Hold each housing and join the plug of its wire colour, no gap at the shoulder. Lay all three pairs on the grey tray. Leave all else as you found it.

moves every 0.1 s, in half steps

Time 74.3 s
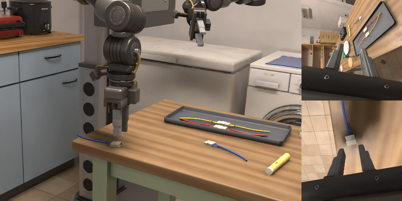C517 R485606520500600500533500594029e445510559 L546558630507537407497593537036e607519717

R500532502500498500500
R500538502
R500534500
R498522500
R500510500
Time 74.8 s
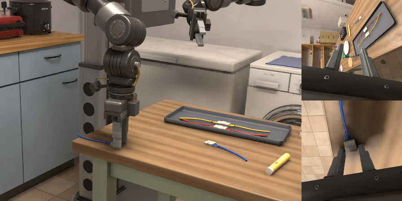C517 R485614520500600500533500595029e448513559 L546558630507537408497593537036e607519717

R500504500500500500470
hold
hold
hold
hold
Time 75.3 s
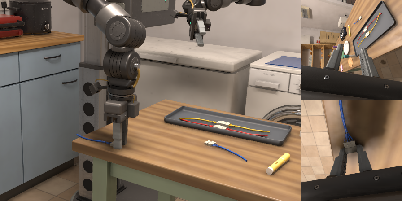C517 R485615520500600500533500595023e448514559 L546558630507537407497593537036e607519717

hold
R500496502
R500490502
R500470500
R500444500
R504422506
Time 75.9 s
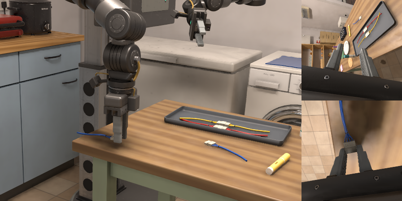C517 R485610520500600500532500595023e446511559 L546558630507537408497593537036e607519717

R511412517502498502500
R523418534504496502500
R543430558508494501500
R558450581510492501500
R569462594512488501500e528474498
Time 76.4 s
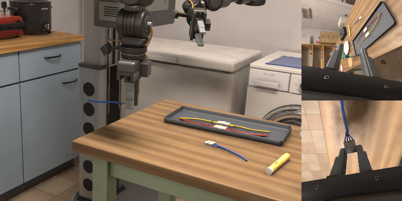C517 R493589531500600504528496596023e444504559 L546558630507537407497593537036e607519717

R572468602514488501500e542470497
R574470604514488501500e546470498
R574472604512488499500e550470500
R574472604512488499500e558464503
R572470604514488499500
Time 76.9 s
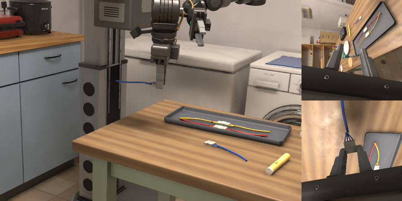C517 R512581558499599514518487598023e455496559 L546558630507537407497593537036e607519717

R574470604514488499500
R574472604514488499500
R576472604514488497500
R574472604512488497500e573478514
R574470604512488497500
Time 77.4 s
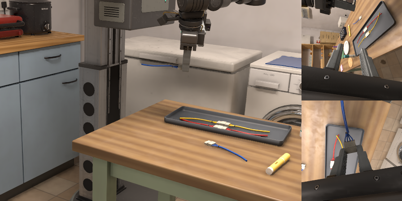C517 R531573585498597524507476597023e473490561 L546558630507537408497593537036e607519717

R572470602512488497500
R574470606514488497500
R570468606514490497500
R563466609512490497500e574484532
R547466608510492497500e562482531
